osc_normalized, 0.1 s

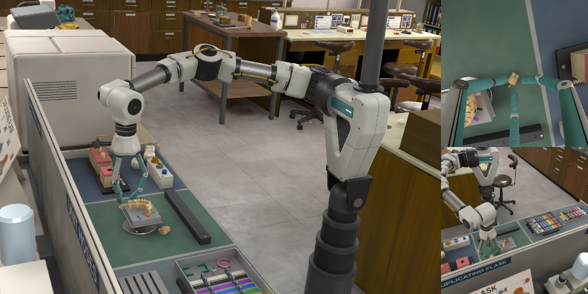R 703 -114 42, 2 0 -100, -61 -79 -1, 29, tips 0 -21 200, 18 10 199, -18 11 199. Base. Camera 925 1221 784, -33 -86 -39, -94 33 8

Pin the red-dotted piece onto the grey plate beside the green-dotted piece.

[0.000, 0.000, 0.000, 0.000, 0.000, 0.000, 0.66, 0.000, 0.000, 0.000, 0.000, 0.000, 0.000, 0.000, 0.000, 0.000, 0.000, 0.000, 0.000]
